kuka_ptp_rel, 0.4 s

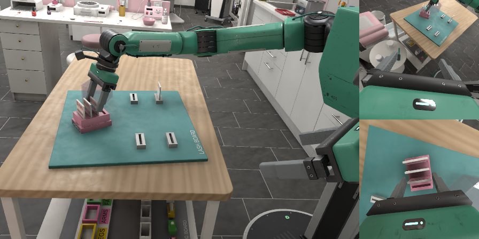R joints 67 44 -57 60 -112 75 0, 792 -462 91, 35 6 -94, 17 -99 0, 68. L joints 59 39 -27 94 -83 86 -30, 657 200 313, 20 -78 -59, -96 -28 5, 110. Torso joints 640. Camera 1009 443 573, -45 -74 -50, -88 47 10

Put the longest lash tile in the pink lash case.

R: PTP_REL {A1 2.39, A2 0.87, A3 0.36, A4 1.52, A5 0.74, A6 3.23, A7 0.10}
R: GRIP(64.7)
